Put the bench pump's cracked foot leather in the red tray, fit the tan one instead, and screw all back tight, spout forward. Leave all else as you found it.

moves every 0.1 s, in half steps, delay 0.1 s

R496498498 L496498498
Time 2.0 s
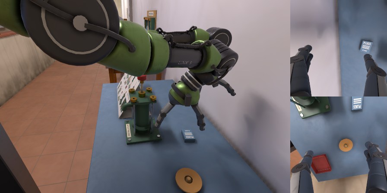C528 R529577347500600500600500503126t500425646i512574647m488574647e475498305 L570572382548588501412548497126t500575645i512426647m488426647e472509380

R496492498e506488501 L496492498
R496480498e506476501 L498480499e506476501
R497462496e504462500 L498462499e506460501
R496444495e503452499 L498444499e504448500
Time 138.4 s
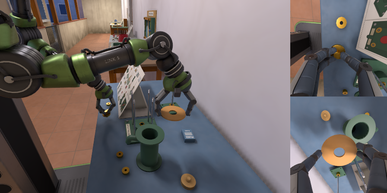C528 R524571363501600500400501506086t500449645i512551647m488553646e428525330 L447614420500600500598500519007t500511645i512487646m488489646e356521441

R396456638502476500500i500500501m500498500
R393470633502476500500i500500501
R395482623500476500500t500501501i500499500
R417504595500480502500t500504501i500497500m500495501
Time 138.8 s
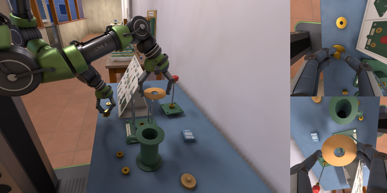C528 R506563388501600500400501491086t500449645i512552647m488553646e422525333 L447614420500600500598500519007t500511645i512487646m488489646e356521441

R444522562502484502500t500507501i500495500m500492501
R471524531502490502500t500511500i500493500m500490501
Rt500512500i500492500m500490500
R495506505t500511500
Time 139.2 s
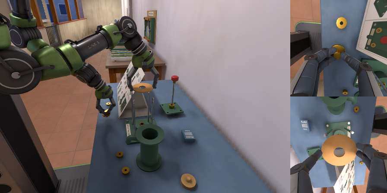C528 R497566398500600500402500482084t500450646i512550647m488552647e421525334 L447614420500600500598500519007t500511645i512487646m488489646e356521440

R496502501t500509500i500494500m500492500
R496500499t500507500i500495500m500493500 L498498498
Rt500506500i500497500m500494500
Rt500505500m500495500
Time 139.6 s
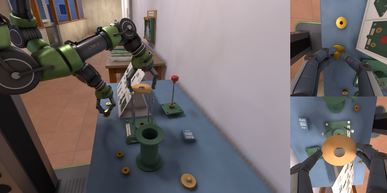C528 R497566398500600500402500482084t500450646i512550647m488552646e421525334 L448614420500600500598500519007t500511645i512487646m488489646e356521440

Rt500504500i500497500
hold
R498500498i500498500
Re498488498 L498500500e504490499
R498500500e496478497 Lt500489496i500513494e511480498
Re496464497 Le515470497
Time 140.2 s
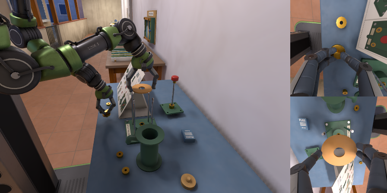C528 R497567398499600500402500482085t500449645i512551647m488552646e420524334 L448614420500600500598500519007t500511645i512487646m488489646e357520440

Re497458495 Le519464496
Re495454495 Le522460494
Re495454495 Le522460494
Re496458497 L498496498e520464494
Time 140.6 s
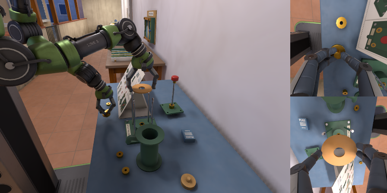C528 R497567399499600500402500482085t500449645i512551647m488552646e420519334 L448615420500600500598500519007t500512646i512487646m488489646e359516440

R498498498e496466497 Le515470497
Re498478498
hold
hold
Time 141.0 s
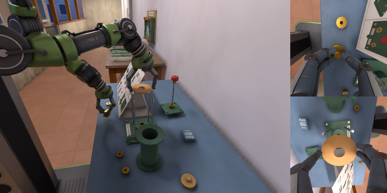C528 R497567398499600500402500482085t500449645i512551647m488552646e420513333 L448614420500600500598500519007t500512646i512487646m488489646e362511439

hold
R497526495500500498500
R497556493
R497594493
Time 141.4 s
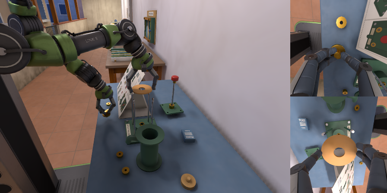C528 R497569398500600500402500482085t500449645i512551647m488552646e420513333 L448614420500600500598500519007t500512646i512487646m488489646e362510439

R499618496
R498632498
R498638498
R498640500
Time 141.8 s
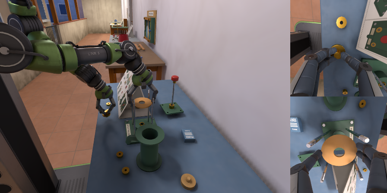C528 R497588398500600500402500482085t500449645i512551647m488552646e421512334 L448614420500600500598500519007t500512646i512487646m488489646e362510439

R498636500
R496614499
R496588499
R496564499
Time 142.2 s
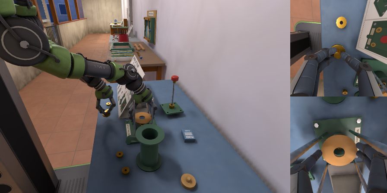C528 R498609398500600500402500482085t500449645i512551647m488552646e427510340 L448614420500600500598500519007t500512646i512487646m488489646e362510439

R496546497
R496528497 Lt500488495m500509497
hold
hold
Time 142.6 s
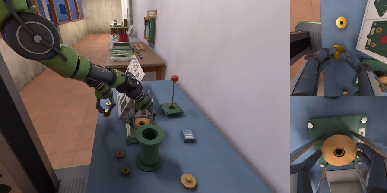C528 R497616398500600500402500482085t500449645i512551647m488552646e431508345 L448614420500600500598500519007t500512646i512487646m488489646e362510439

hold
Rt500504500m500496501
Rt500503500
Rt500502500i500499500m500497500
Rt500501500m500499500
Rt500499500i500501500m500501500
Rt500498500i500502500m500502500
Rt500497500i500504500m500503500
Rt500496500i500505500m500504500
Rt500491500i500508500m500507500 Li500511496m500509496
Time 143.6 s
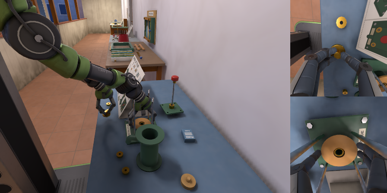C528 R497617398500600500402500482091t500446645i512554647m488555646e432508345 L448614420500600500598500519007t500512646i512487646m488489646e362510439

hold
hold
hold
R500492500
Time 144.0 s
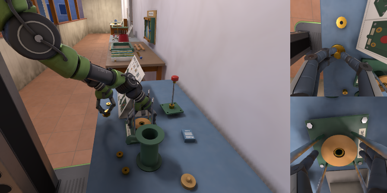C528 R497617398500600500402500482105t500438645i512560647m488561646e432508345 L447614420500600500598500519007t500512646i512487646m488489646e362510439

R500452500
R500406500
R498370500
R495354497
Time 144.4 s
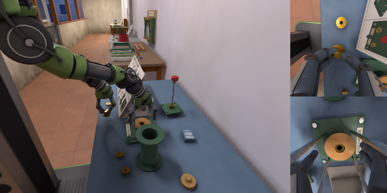C528 R498608398501600500402501482106t500438645i512561647m488561646e428510342 L448614420500600500598500519007t500512646i512487646m488489646e362510439

R495348497
R494348499
R496348499 L500498500
R496354499
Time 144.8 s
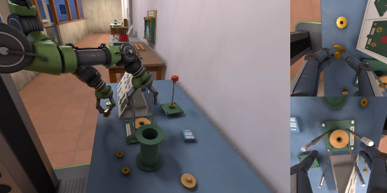C528 R497581398501600501402501482106t500438645i512561647m488561646e420513333 L447614420500600500598500519007t500512646i512487646m488489646e362510439

R496394499
L498498500502500498500
R498474500
hold
